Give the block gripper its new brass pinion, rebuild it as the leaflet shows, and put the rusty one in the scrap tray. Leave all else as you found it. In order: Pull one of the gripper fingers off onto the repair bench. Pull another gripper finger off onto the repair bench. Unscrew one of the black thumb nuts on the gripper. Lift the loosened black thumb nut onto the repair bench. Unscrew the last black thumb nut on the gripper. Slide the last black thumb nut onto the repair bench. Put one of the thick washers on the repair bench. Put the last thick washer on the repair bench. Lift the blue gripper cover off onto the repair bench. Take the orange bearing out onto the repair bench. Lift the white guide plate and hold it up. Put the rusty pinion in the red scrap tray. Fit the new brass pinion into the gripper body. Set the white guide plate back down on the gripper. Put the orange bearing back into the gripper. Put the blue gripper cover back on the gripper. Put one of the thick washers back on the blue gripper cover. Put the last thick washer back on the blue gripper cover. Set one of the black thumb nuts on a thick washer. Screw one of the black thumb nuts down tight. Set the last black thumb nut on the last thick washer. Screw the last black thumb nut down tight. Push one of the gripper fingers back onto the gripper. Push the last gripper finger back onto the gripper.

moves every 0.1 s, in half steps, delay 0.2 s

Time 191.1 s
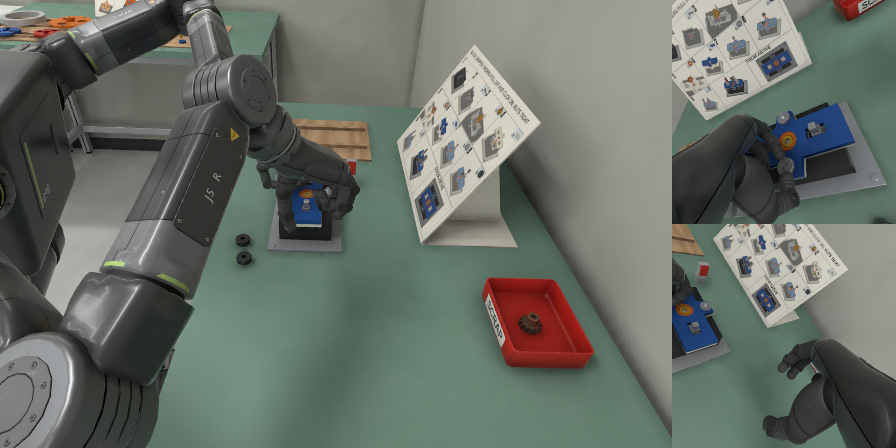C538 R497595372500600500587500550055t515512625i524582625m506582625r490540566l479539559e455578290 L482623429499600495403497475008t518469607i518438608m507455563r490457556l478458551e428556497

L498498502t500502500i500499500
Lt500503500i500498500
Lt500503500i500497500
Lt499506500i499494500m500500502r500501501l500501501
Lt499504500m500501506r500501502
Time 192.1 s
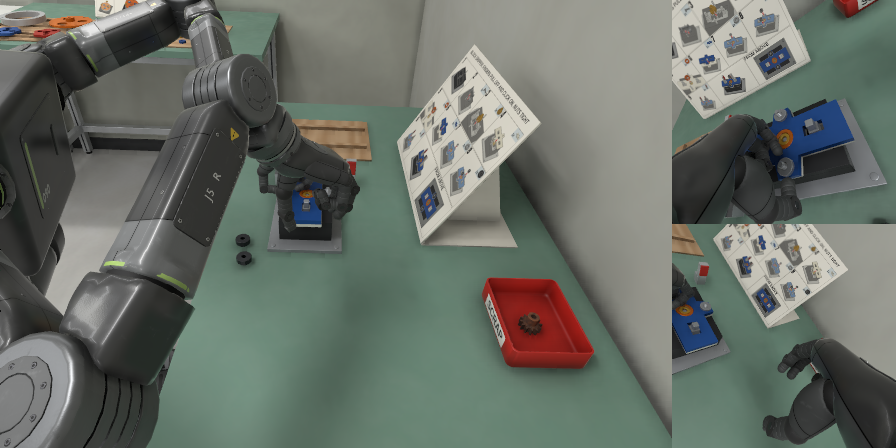C538 R497594372500600500587500550055t515512625i524582625m506582625r490540566l479539559e455578290 L482625429499600495403498475018t517476606i517430608m507457570r490459561l478460555e429558497

Lr500500502
Lr500500502
Lr500499502
L496484500500496500500
L496458498500490500500
L485444478502486500500
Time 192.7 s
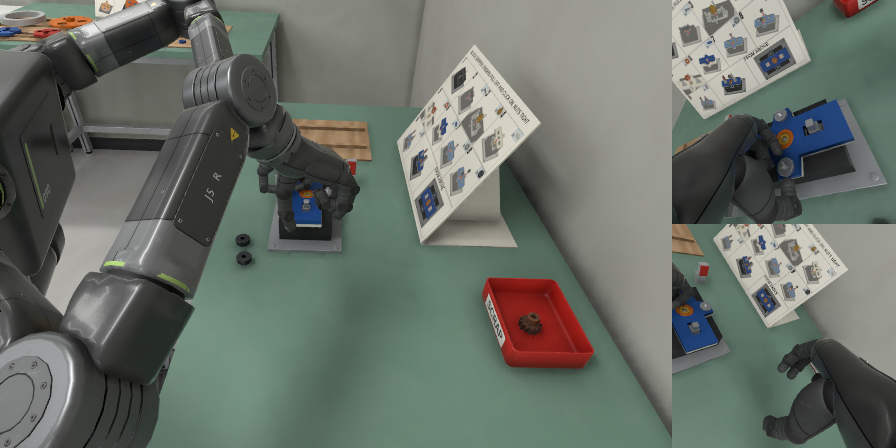C538 R497594372500600500587500550055t515512625i524582625m506582625r490540566l479539559e455578290 L482625429499600495403498475018t517476606i517430608m507456574r490461565l478461559e429558497

L469452447502484500500
L459470424504484500500
L458486422504484500500e534476417
L469496441502488500500e524480431
L483498474e510490467
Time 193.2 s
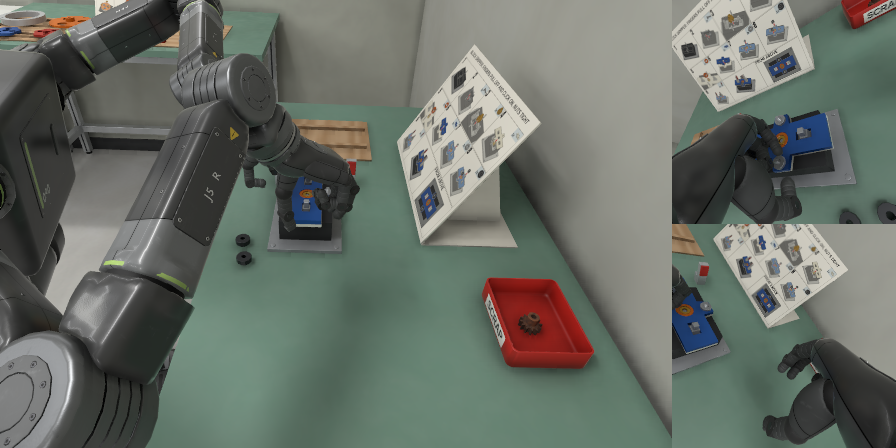C538 R497594372500600500587500550055t515512625i524582625m506582625r490540566l479539559e455578290 L476615418500600496407499462018t517476606i517430608m507456574r490460566l478461559e432551488

L494500497500498500500
hold
hold
hold
hold
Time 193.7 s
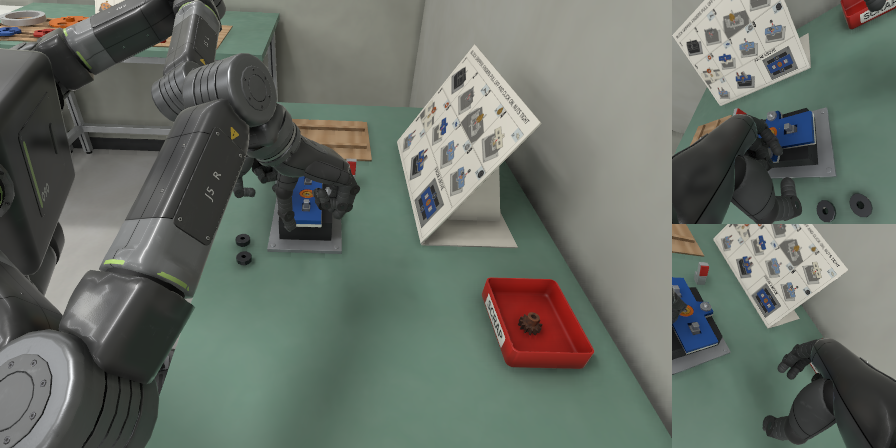C538 R497594372500600500587500550055t515512625i524582625m506582625r490540566l479539559e455578291 L473615413500600497409499458018t517476606i517430608m507456574r490460566l478461559e435548479

hold
L498498498
hold
hold
hold
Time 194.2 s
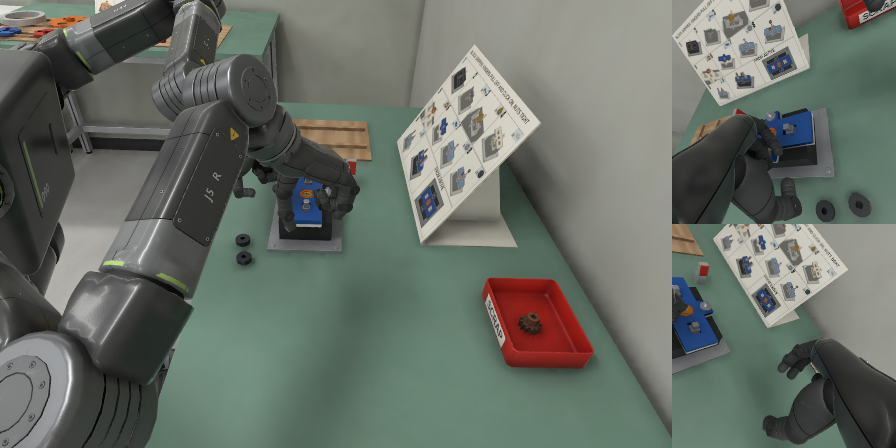C538 R497594372500600500587500550055t515512625i524582625m506582625r490540566l479539559e455578290 L473615412500600497409499458018t517476606i517430608m507456574r490460566l478461559e435548479

hold
Lt501502504i500496505m499500504
Lt501511513i501485514m498495523
Lt500524517i503473516m498477542
Lt499531512i503473510m501445545
Li502482502m502446528
Lt498512500i502492500m501460509
